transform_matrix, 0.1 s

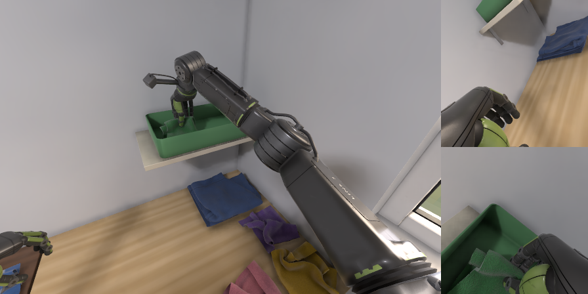R 692 -66 1211, 4 1 -100, 98 17 4, 5, tips 18 39 124, 23 60 126, 3 58 126, -12 52 122, -28 53 109. L 434 335 1012, 17 -11 -98, -82 53 -20, 40, tips 15 -19 125, 21 -74 126, 4 -74 125, -13 -74 122, -28 -76 109. Base. Head -18 32. Camera 109 -25 1463, 81 -26 -53, -31 -95 0
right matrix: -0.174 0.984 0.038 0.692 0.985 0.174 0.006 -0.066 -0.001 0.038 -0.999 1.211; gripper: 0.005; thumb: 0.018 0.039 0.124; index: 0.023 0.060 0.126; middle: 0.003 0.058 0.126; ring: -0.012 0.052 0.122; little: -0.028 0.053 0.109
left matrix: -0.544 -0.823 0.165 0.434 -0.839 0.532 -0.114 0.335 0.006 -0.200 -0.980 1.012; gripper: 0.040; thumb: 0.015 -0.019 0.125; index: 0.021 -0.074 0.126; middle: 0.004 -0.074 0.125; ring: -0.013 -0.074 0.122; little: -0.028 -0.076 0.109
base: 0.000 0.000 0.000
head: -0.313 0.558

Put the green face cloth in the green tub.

right matrix: -0.174 0.984 0.045 0.704 0.985 0.174 0.011 -0.063 0.003 0.046 -0.999 1.197; gripper: 0.000; thumb: 0.018 0.065 0.111; index: 0.020 0.041 0.119; middle: 0.004 0.048 0.121; ring: -0.012 0.050 0.121
